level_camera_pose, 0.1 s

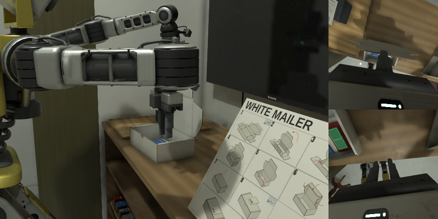R 6 277 912, 0 100 0, 47 0 -88, 26. L 43 141 1183, 16 98 9, 47 0 -88, 0. Base. Camera 414, 0 22 97, 100 -1 0
R502569478500600500547500412026 L511535546516598509547500412000 B500500500

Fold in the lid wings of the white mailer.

L507538544520597511547500412000
